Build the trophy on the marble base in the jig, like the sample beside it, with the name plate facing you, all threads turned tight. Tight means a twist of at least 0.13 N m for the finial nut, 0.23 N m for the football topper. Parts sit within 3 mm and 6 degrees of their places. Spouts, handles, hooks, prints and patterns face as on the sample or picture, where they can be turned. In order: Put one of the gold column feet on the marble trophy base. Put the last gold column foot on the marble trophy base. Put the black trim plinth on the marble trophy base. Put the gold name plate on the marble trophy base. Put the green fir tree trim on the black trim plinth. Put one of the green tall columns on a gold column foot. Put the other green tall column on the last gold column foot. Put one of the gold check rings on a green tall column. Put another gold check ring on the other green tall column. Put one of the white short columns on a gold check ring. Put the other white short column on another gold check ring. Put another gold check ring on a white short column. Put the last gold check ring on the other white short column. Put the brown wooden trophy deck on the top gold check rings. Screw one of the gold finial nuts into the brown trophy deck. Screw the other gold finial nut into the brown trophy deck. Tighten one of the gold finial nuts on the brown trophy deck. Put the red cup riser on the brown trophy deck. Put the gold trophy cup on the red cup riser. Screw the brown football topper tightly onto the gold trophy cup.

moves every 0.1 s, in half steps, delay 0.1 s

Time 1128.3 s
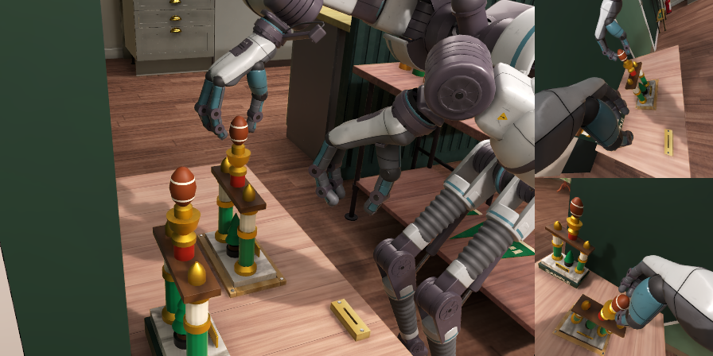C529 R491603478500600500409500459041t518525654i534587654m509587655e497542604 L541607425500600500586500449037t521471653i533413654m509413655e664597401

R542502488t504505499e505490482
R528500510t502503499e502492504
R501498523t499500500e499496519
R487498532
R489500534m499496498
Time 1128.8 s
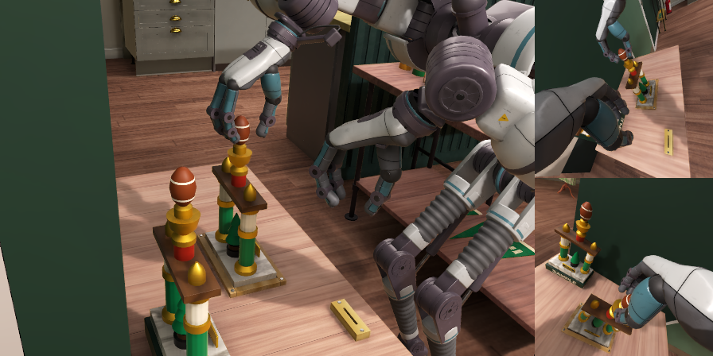C529 R496603476500600500409500459039t523529653i534587654m510591656e498541601 L541607424500600500586500449037t521471653i533413654m509413655e664597401

R488500531
R486500527m499496498
R488502531m500499500
R489502529i499496500m500501501
R479500505i499495500
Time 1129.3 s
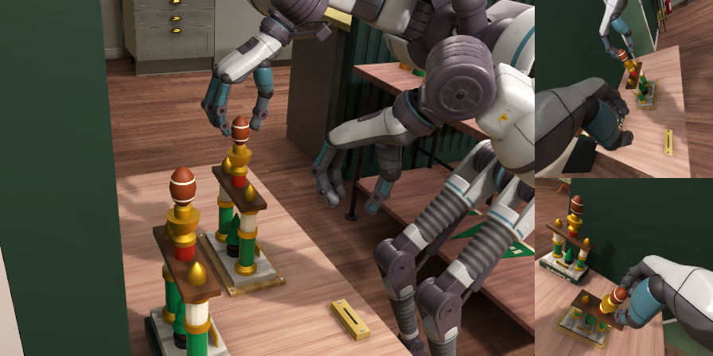C529 R493603483500600500409500459039t521529653i534590655m509586653e497542609 L541607424500600500586500449037t521471653i533413654m509413655e664597401

R472498473e502498477
R487500459i500499500
R508502461i500501500
R514502466
R514500466t504503500
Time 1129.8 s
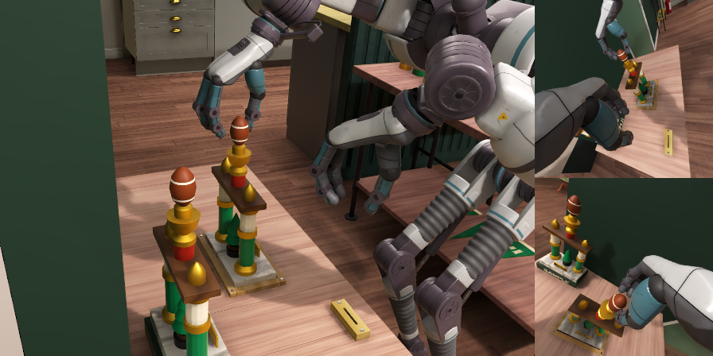C529 R490603479500600500409500459041t518526653i534586655m509587655e497542606 L541607425500600500586500449037t521471653i533413654m509413655e664597401

R529500476t505504500
R544502489e506488485
R526500508
R500498522t499500500
R488500531m500497499
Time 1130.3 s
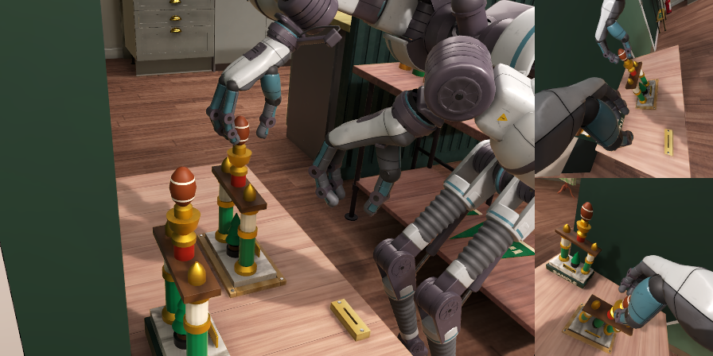C529 R497603475500600500409500459039t523529653i534587655m509590655e498541600 L541607424500600500586500449037t521471653i533413654m509413655e664597401

R490502532m500496499
R495500521m500495499
Rm500496499
hold
hold
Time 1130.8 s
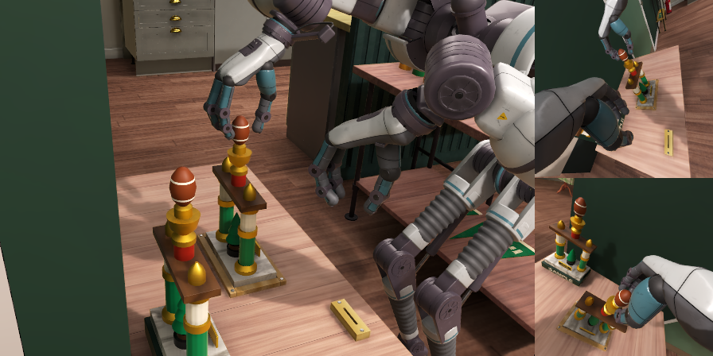C529 R495603480500600500409500459040t521529653i534590655m509587655e497542606 L541607425500600500586500449037t521471653i533413654m509413655e664597401

R495498511i499496499
R490498522
R488500531e498500530
R489500529i499495499m500501500e499496529
R479500505i500495499
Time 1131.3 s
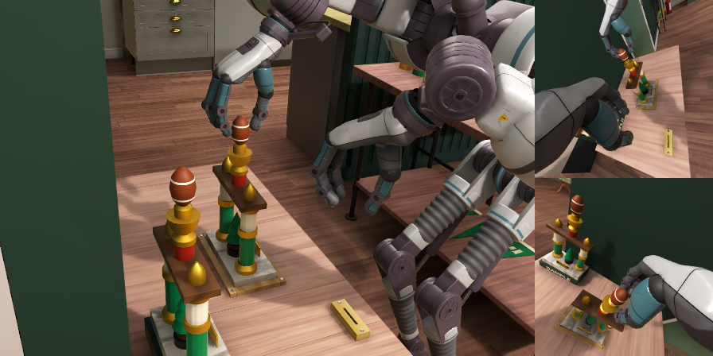C529 R493603483500600500409500459039t521529653i534590655m509586654e497542609 L541607425500600500586500449037t521471653i533413654m509413655e664597401

R474500474i500495499
R488502462i500499500
R510500465i500502500
R519500484
R519500497t504502500
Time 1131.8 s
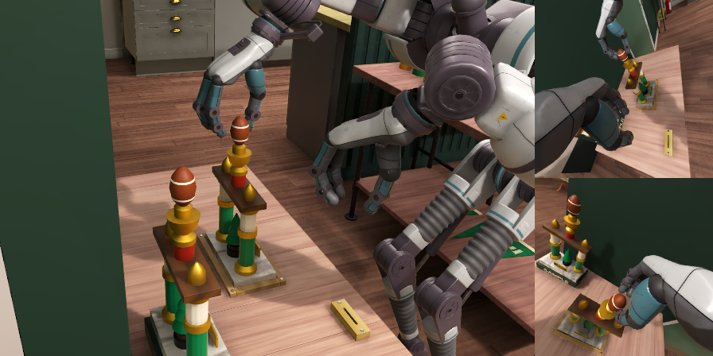C529 R490603480500600500409500459039t518526653i533585654m509587654e497542606 L541607425500600500586500449037t521471653i533413654m509413655e664597401

Rt504503500
R503500502t502502500
Rt500501500
Rt499500500i500501501
R500500500
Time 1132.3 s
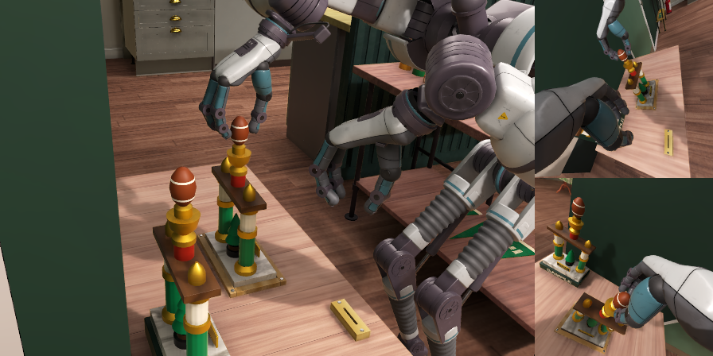C529 R492603479500600500409500459038t522529653i533587654m509587654e497542605 L541607425500600500586500449037t521471653i533413654m509413655e664597401

R493502495e502494497
R487504491
R492504480
R502502472
R524502476
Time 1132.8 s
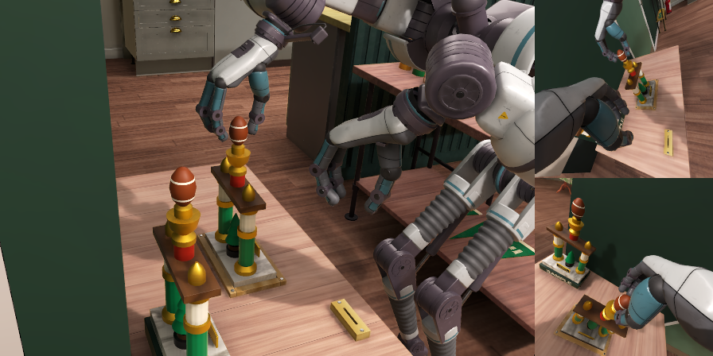C529 R491604477500600500409500459041t520526653i533588655m509587654e497542603 L541607425500600500586500449037t521471653i533413654m509413655e664597401

R541502490t501504500
R529500508
R501498523t500501500
R488498531m500498500e498494530
R489500534t500499500m500497500
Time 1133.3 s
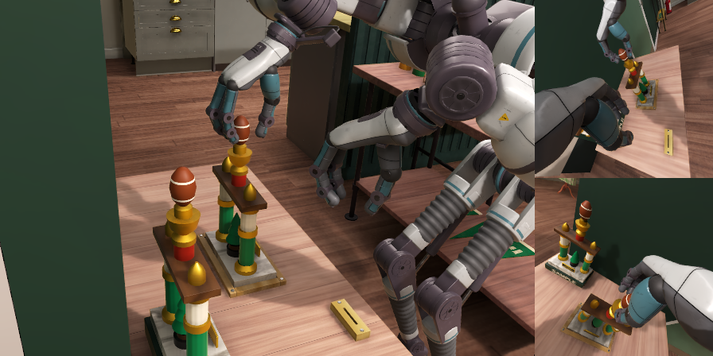C529 R496604477500600500409500459040t521529653i533588655m509590655e497542601 L541607424500600500586500449037t521471653i533413654m509413655e664597401

R488500531m500496500
R486500527m500496499
R488500528i500497499m500499499
R488500528i500496499
R481500503i500495499m500501500
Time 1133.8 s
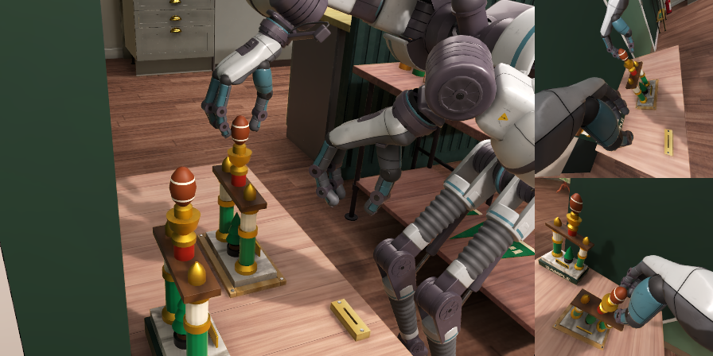C529 R493604484500600500409500459039t521529653i534590655m509586654e497542609 L541607425500600500586500449037t521471653i533413654m509413655e664597401

R474498474e502500477
R487500459i500499500e504496463
R506502460i500501500e505494462
R515500464
R516498467t504504499
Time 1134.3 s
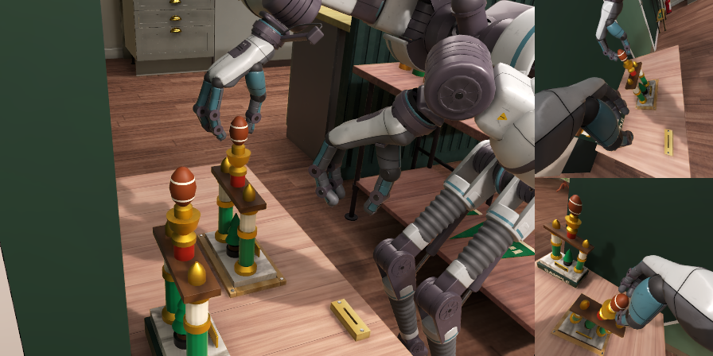C529 R490604478500600500409500459041t518525654i534586654m509587654e497542606 L541607425500600500586500449037t521471653i533413654m509413655e664597401

R529498476t504505499
R541500490t503505499
R526502508
R500500522t500500501
R488500531t499499501e498494530
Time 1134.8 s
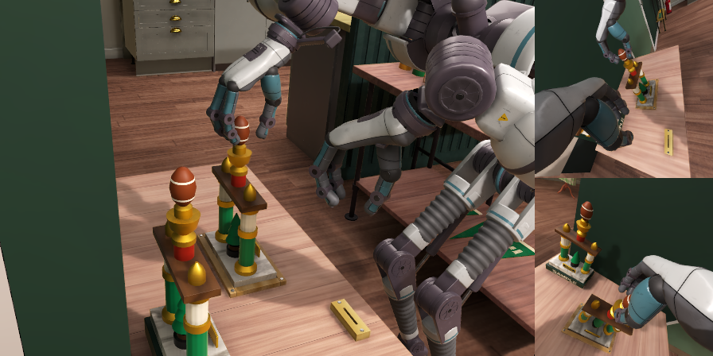C529 R496604475500600500409499459038t522530653i534587654m510590655e498542600 L541607424500600500586500449037t521471653i533413654m509413655e664597401

R489500534e498496530
R491498530m499496499
R488500528m499496499
R488500531m500498500
R488500528i499497500m500500501
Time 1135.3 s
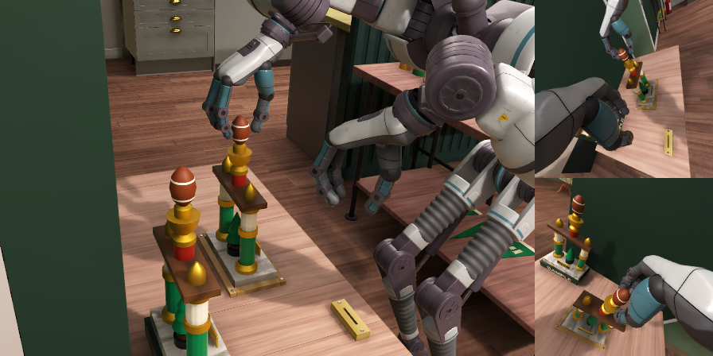C529 R493604483500600500409500459039t522529654i535590655m509586654e497542608 L541607425500600500586500449037t521471653i533413654m509413655e664597401

R479498505i499496500
R474498474m500501500e500502478
R489500460i500499500e504496463
R510502465i500501500e504494466
R520502482
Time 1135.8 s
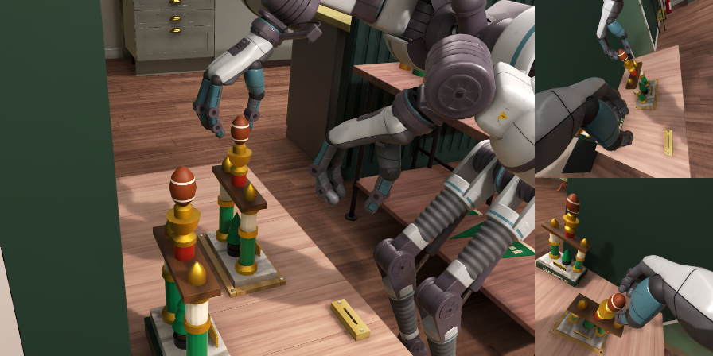C529 R490604480500600500409500459040t519527654i534586655m509587655e497542607 L541607425500600500586500449037t521471653i533413654m509413655e664597401

R517500497499494502500t504503499
R509500504500462500500t504504499
R503500502500424500500t502502499e492516563
R498500503500410500500t499500500e492520570
R499498502498412499500
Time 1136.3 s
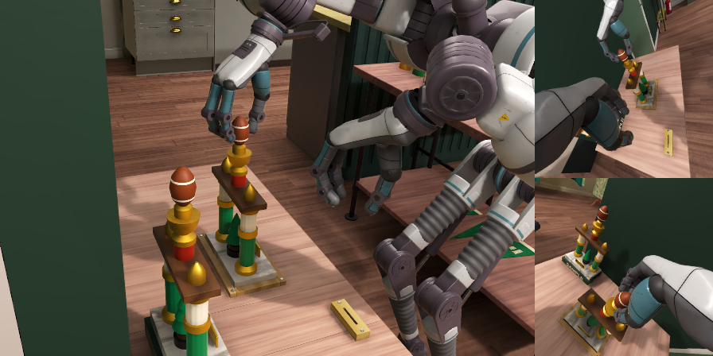C529 R493604479499600501428500431038t523530653i534587655m509587655e496544611 L541607425500600500586500449037t521471653i533413654m509413655e664597401

R500498500498420496500e490542539
R500500500497444498500
R499500502498476499500
R500500503
hold
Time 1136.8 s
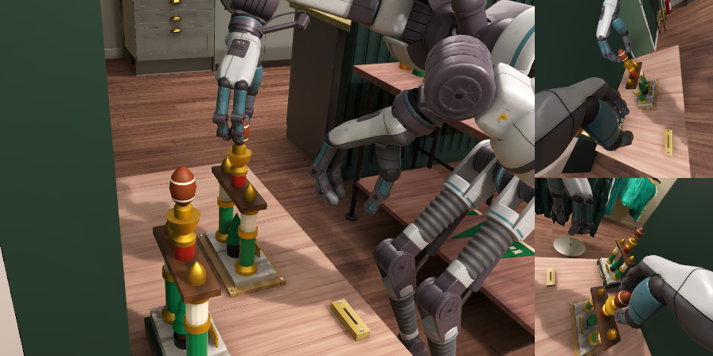C529 R493604480499600500468500405038t521529653i534588655m509587655e494551619 L541607425500600500586500449037t521471653i533413654m509413655e664597401

R502500501
hold
Rm500499500
Rt500504500m500495500
hold
Rt500504500m500495500
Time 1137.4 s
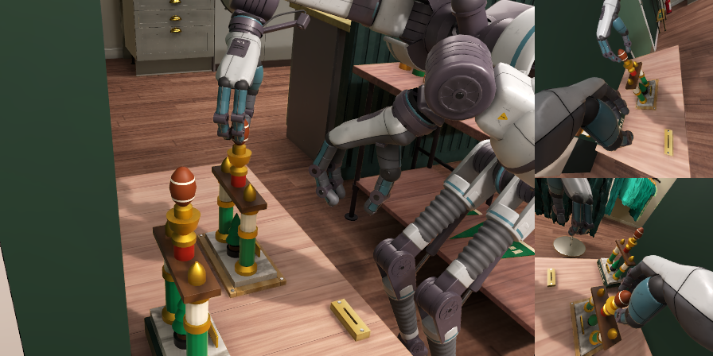C529 R493604480500600500467500406036t521531653i534588655m509585655e494551620 L541607425500600500586500449037t521471653i533413654m509413655e664597401

Rt500504500m500500499
hold
Rt500503501
Rt500502499i500497499m500497499
Rt501515496i499491498m500490498
Rt503526491i498485496m499485495
Rt503531489i498483496m499483494
R502498501500524500500t504532488i498482496m499483494e496520492
